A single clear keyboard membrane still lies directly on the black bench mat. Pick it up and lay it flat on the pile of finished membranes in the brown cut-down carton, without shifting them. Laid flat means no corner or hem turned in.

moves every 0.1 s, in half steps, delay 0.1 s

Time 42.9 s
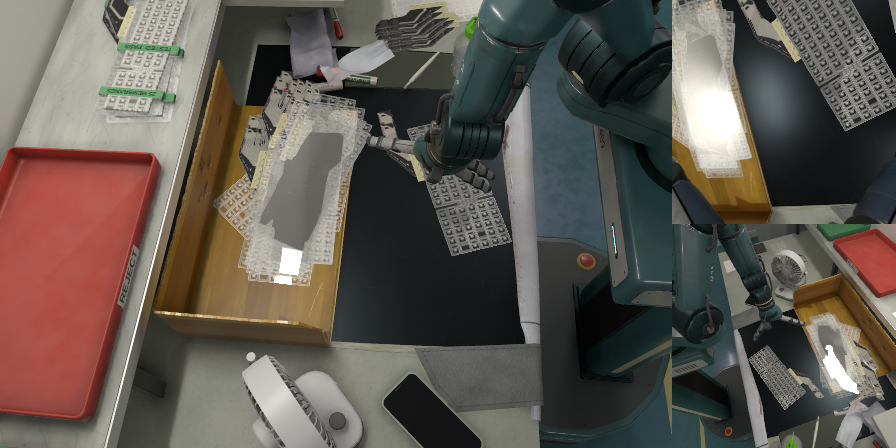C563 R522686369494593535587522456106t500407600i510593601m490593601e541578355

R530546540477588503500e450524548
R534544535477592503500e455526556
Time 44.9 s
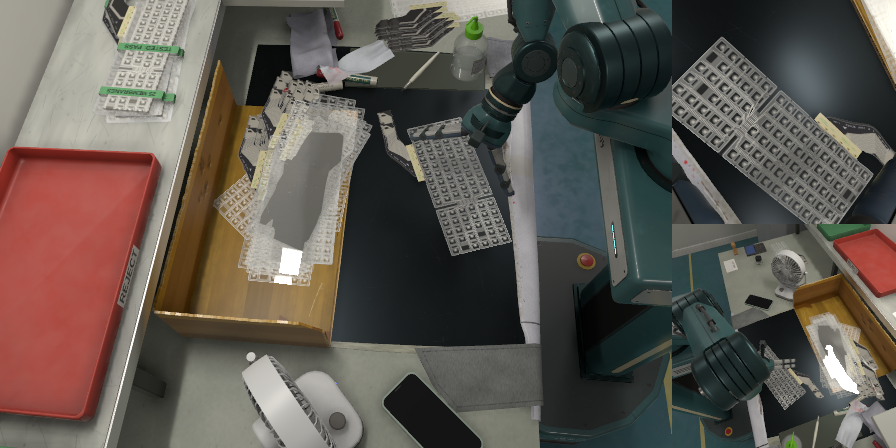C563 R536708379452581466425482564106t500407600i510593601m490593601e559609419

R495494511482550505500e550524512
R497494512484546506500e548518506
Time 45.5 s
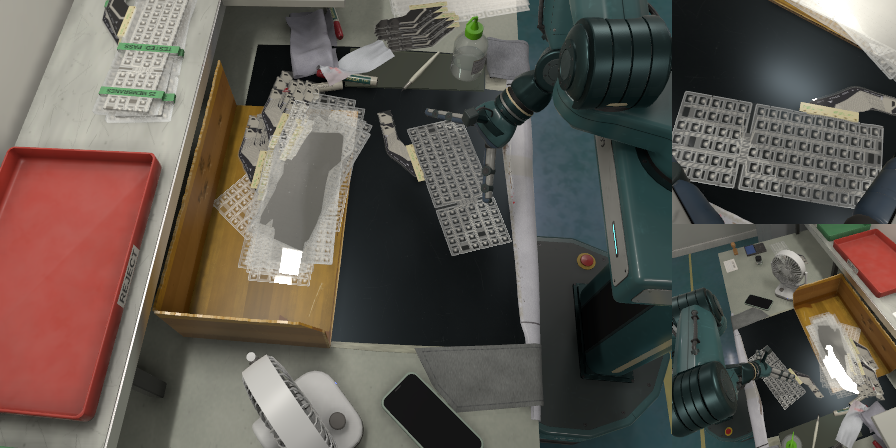C563 R534706383434573480463492593106t500407600i510593601m490593601e573614421

R501496507494518504500
R500498504497512503500
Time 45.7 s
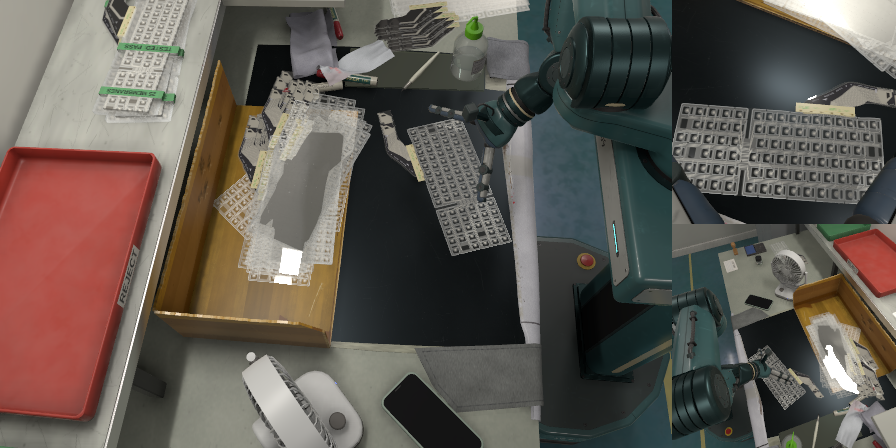C563 R534706384432571483470494595106t500407600i510593601m490593601e575615421

hold
hold
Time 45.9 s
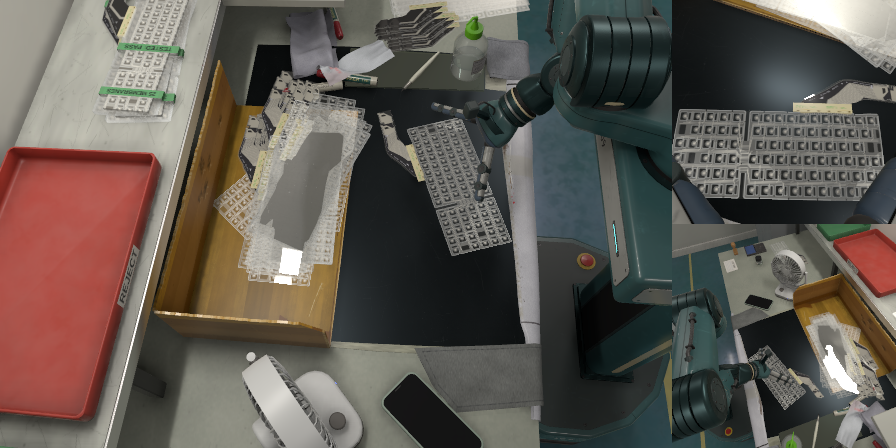C563 R534706384431571484472495596106t500407600i510593601m490593601e576616421

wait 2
R503500499
hold
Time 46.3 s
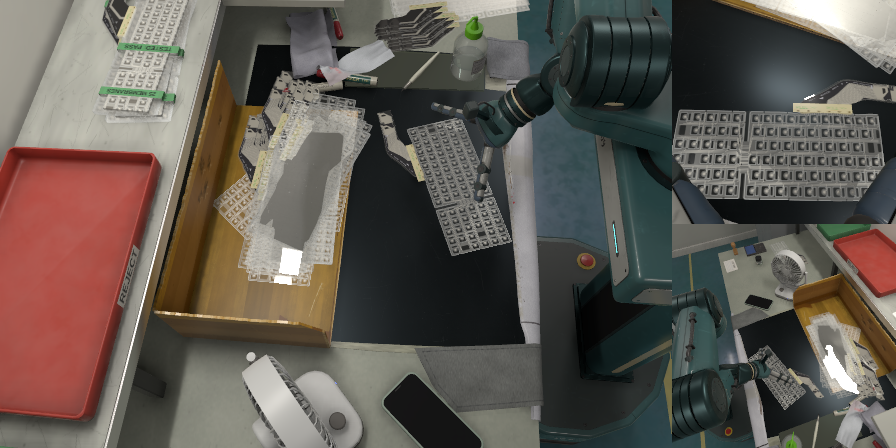C563 R534706384431571484472495596106t500407600i510593601m490593601e576616421

R503498499
hold
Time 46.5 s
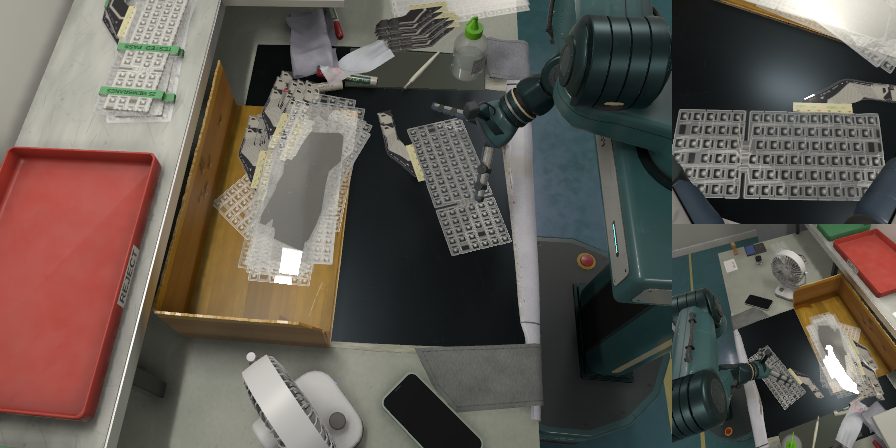C563 R534706384431571484472495596106t500407600i510593601m490593601e576616421

hold
R503512499499500502500t500501502i500498503m500498503
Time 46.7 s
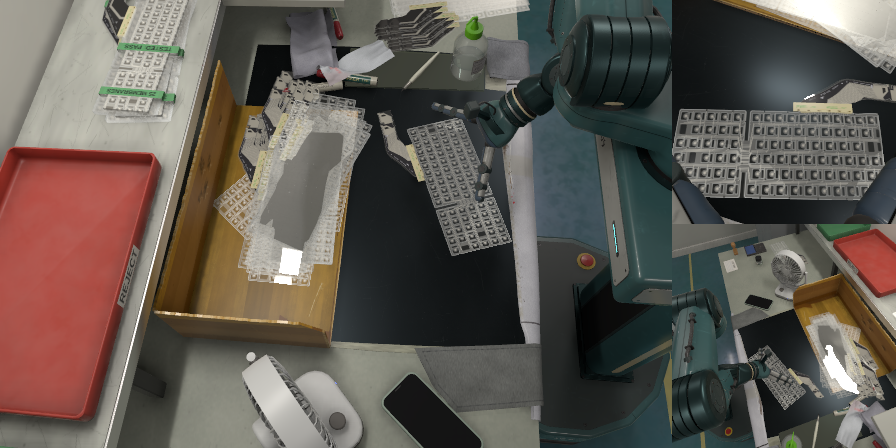C563 R534706384431571484472495596106t500407600i510593601m490593601e576616421

R507526499498500505500t500511510i500489510m500489510e525534503
R509540500496500509500t500512510i500487510m500487510e538558504
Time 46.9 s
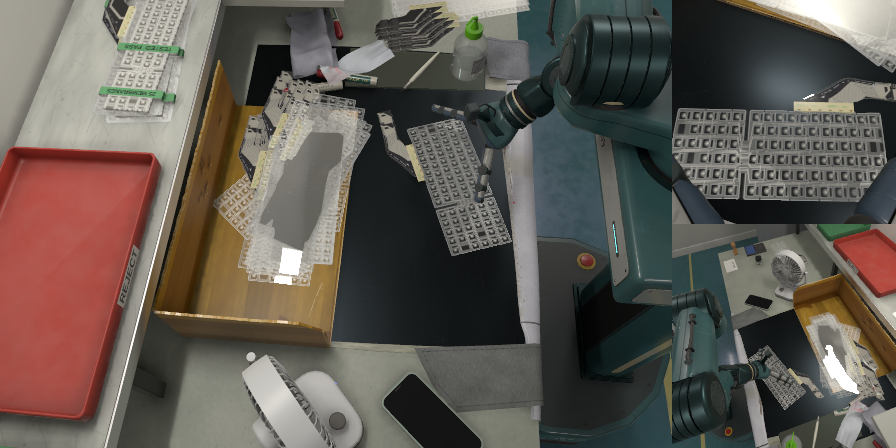C563 R534708384430569483472495596106t500409603i510590604m490590604e579619421

R509550500497500512500t500510508i500487509m500487509
R506548501498500510500t500506505i500495503m500495503
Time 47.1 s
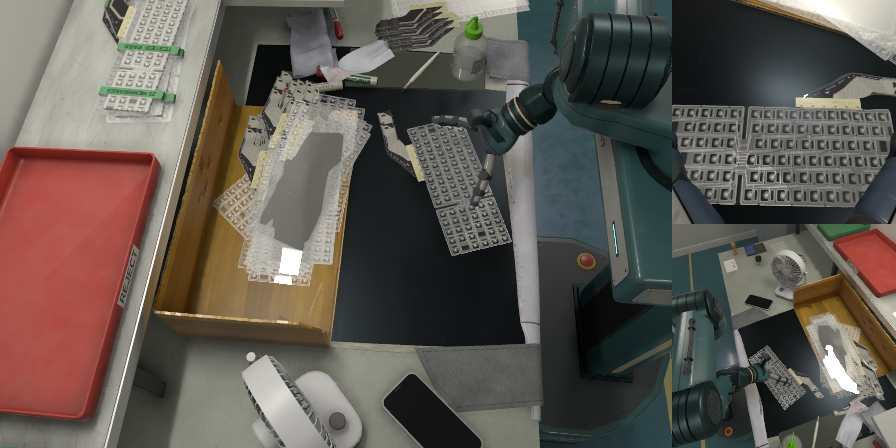C563 R535714384427566482472495596106t500418609i510581611m490581611e583627422

R504542500499500508500t500504503i500495503m500495503
R503532499498500505500t500504503
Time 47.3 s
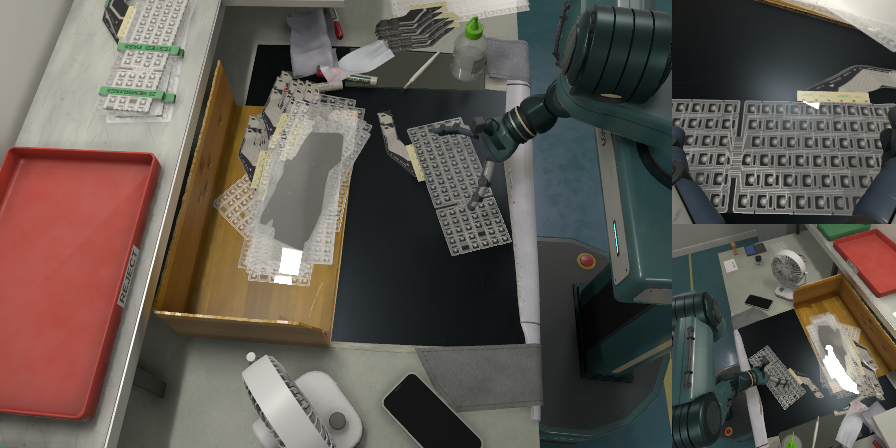C563 R535718384425563482472495596106t500420611i510579612m490579612e586634423

R503522499t500496497i500495504m500495504
Rt500506503i500489506m500489506
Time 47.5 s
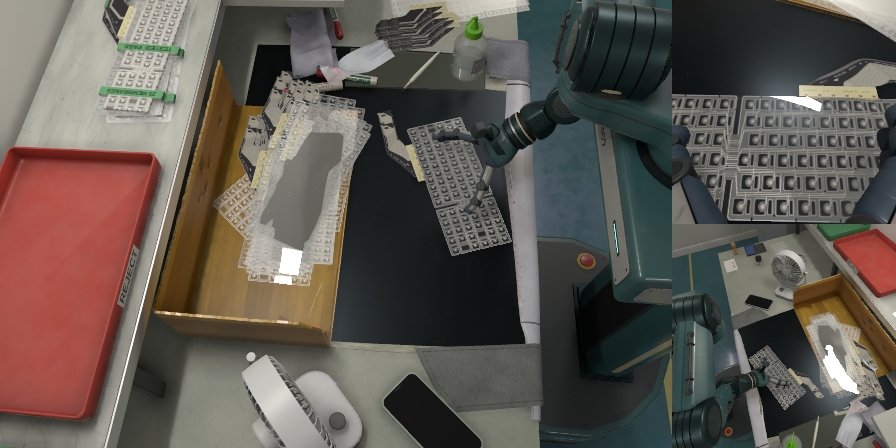C563 R536721384424562481473495596106t500421612i510577614m490577614e587637423

R500502500t500502501i500499501m500499501
Rt500511507i500494503m500494503
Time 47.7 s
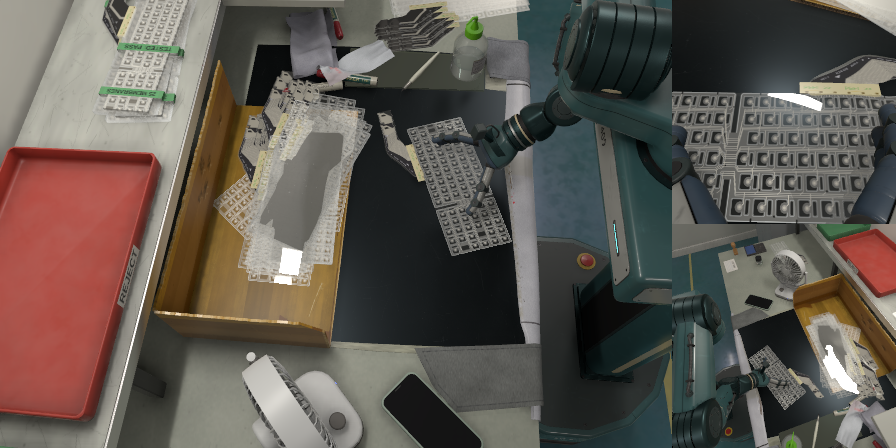C563 R536721384424562481473495596106t500423613i510571617m490571617e586637423

R501500498t500499499i500503498m500503498
R501500498t500499500i500504498m500504498
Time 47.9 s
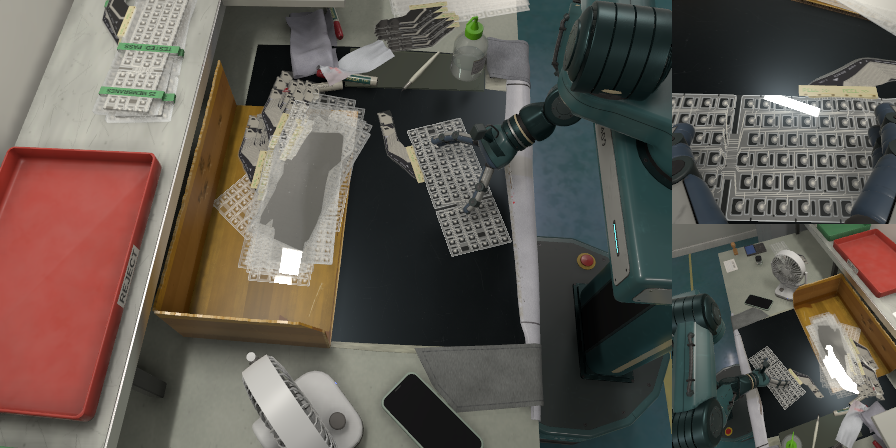C563 R536721384424562481473495596106t500427615i510571617m490571617e586637423

hold
R503504499
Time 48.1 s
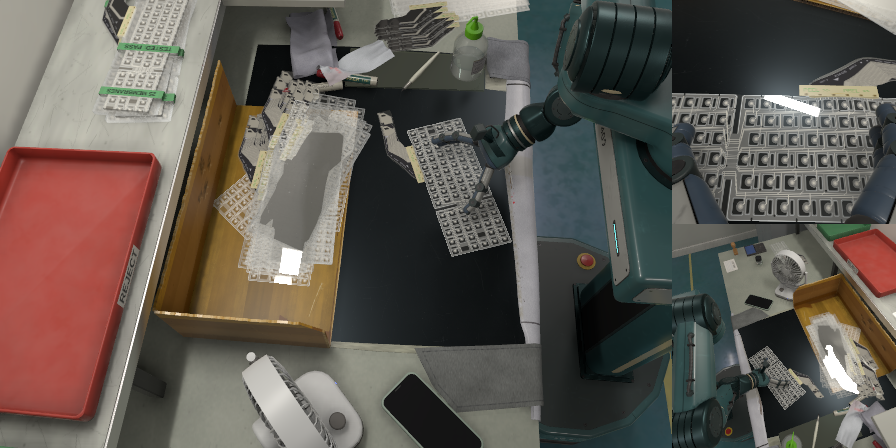C563 R536722384424562481473495596106t500424614i510575615m490575615e586637423

R504508500502502501500
R506508501
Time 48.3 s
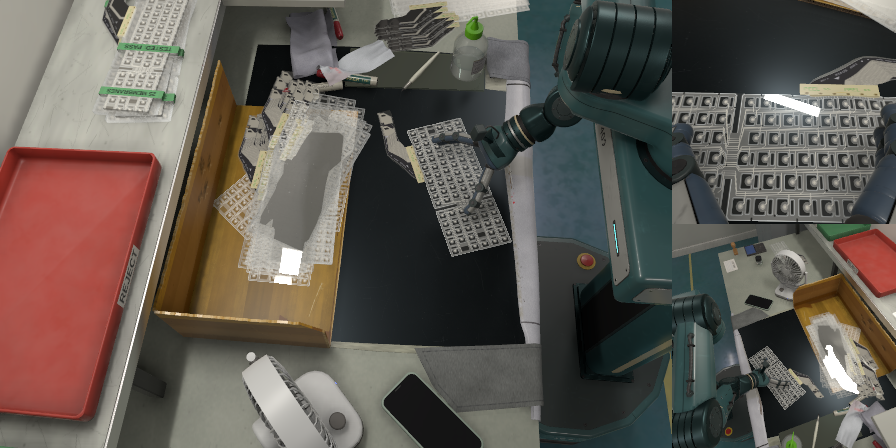C563 R536722384424562482473495596106t500423614i510576615m490576615e588638423

R506508501
R504510500500502500500
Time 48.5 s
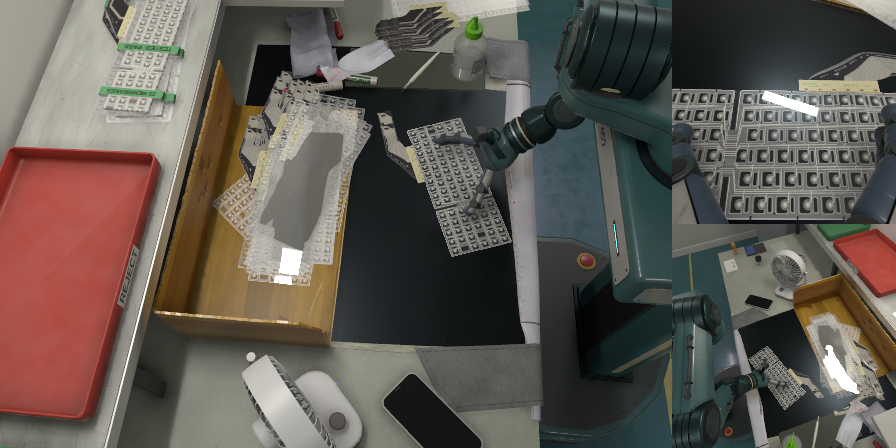C563 R537723384424562483474494596106t500423614i510576615m490576615e589639423

R502512501
R502510501
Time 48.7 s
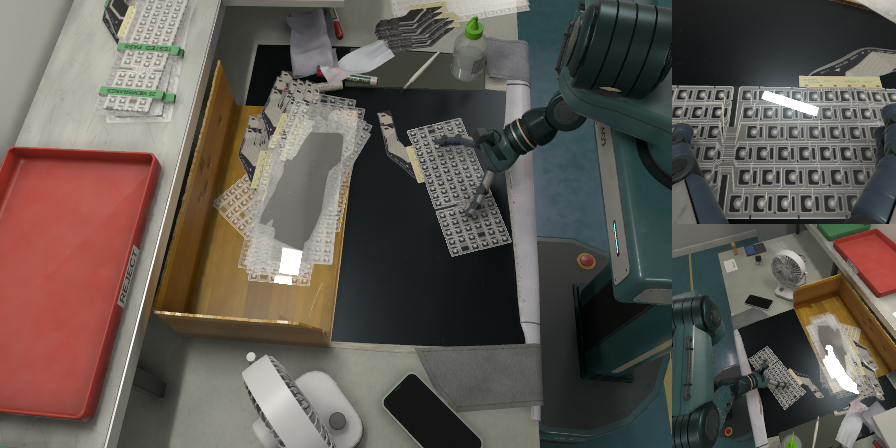C563 R537725384423562483474494597106t500423614i510576615m490576615e589641422

R501510498
R501512498
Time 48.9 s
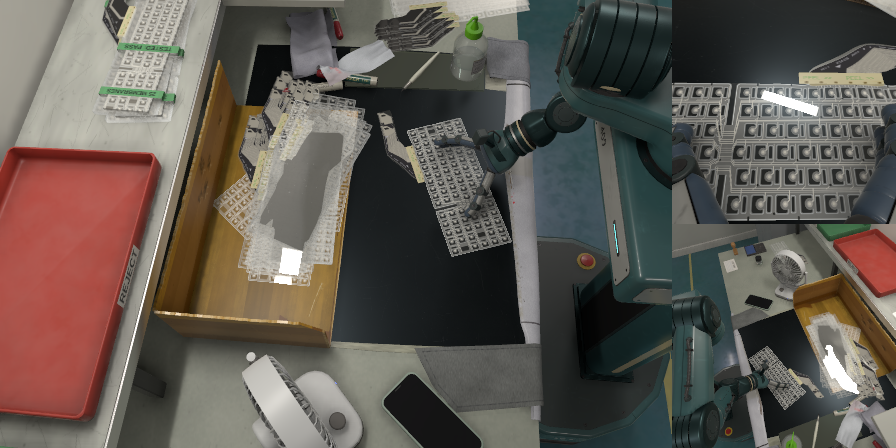C563 R537726384423562483474494597106t500423614i510576615m490576615e590642422

R501512498
R500510500
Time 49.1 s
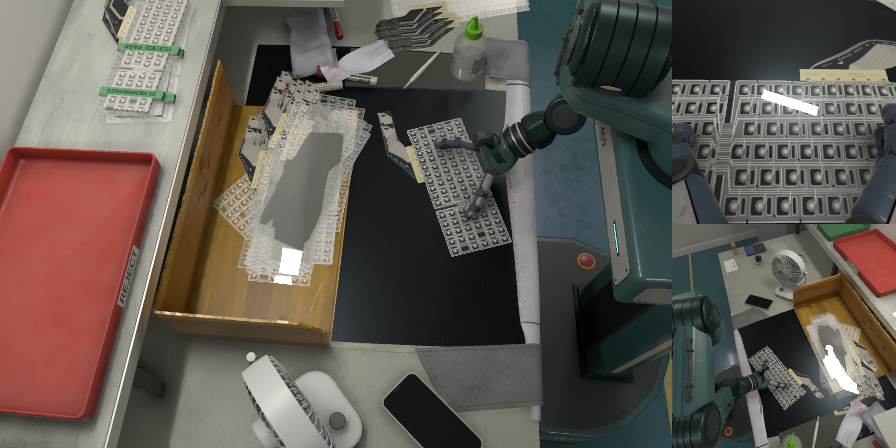C563 R537727384423562483474494597106t500423614i510576615m490576615e590643422

R500510500
R500500500
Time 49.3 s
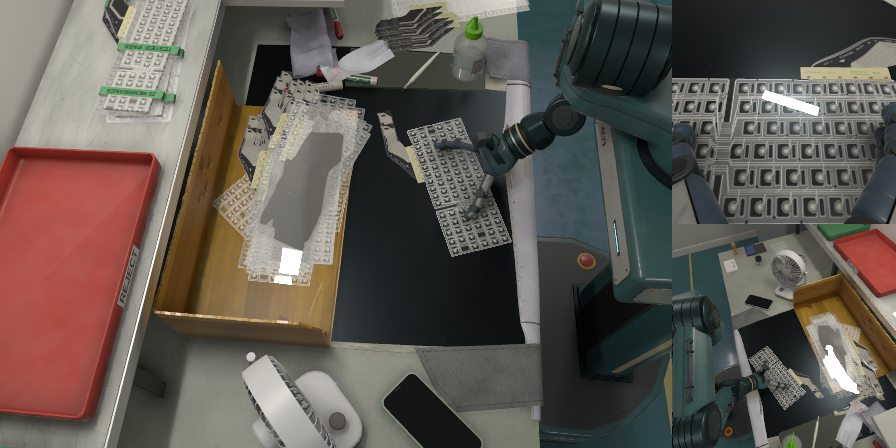C563 R537727384423562483474495597106t500423614i510576615m490576615e589643422

R500498500
Rt500499500
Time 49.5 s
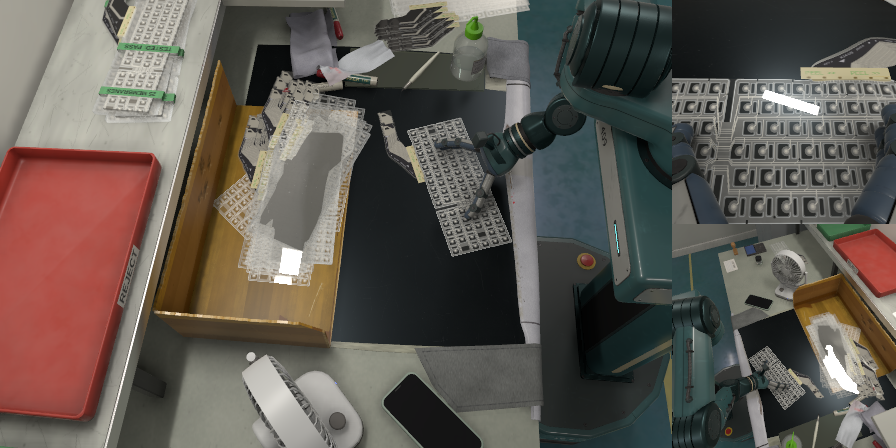C563 R537727384424562483474495597106t500423614i510576615m490576615e589643422

hold
hold
Rt500500499
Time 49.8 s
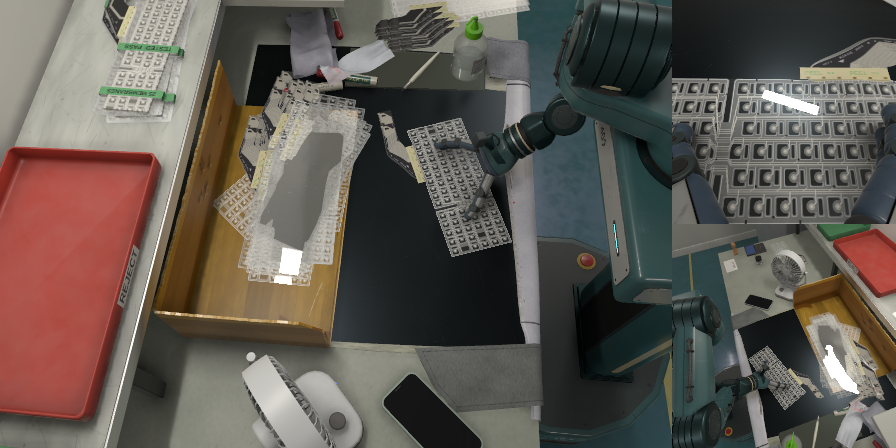C563 R537727384423562483474495597106t500423614i510576615m490576615e589643422

R501502498
R501506498
R500508500
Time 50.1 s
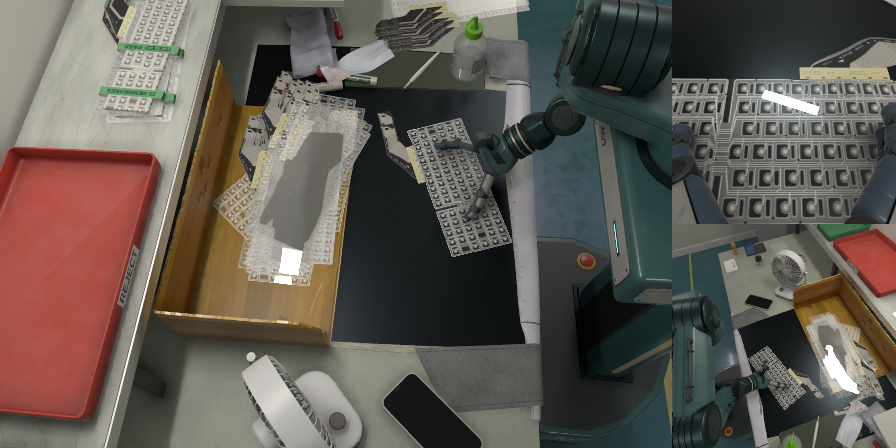C563 R537727384423562483474495597106t500423613i510576615m490577614e590643422

R500508500
hold
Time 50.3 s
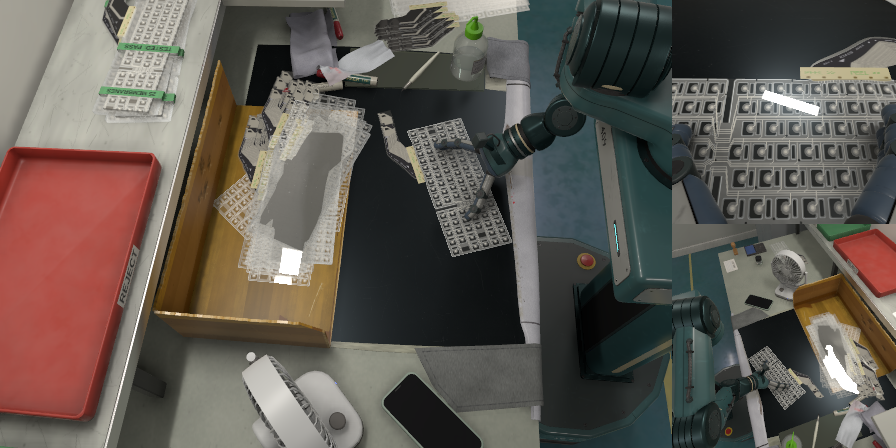C563 R537728384423562483474495597106t500423613i510576615m490577614e589643422

Rt500500501m500498501
hold
Rt500505504i500492505m500492506
Rt500512508i500487508m500488508
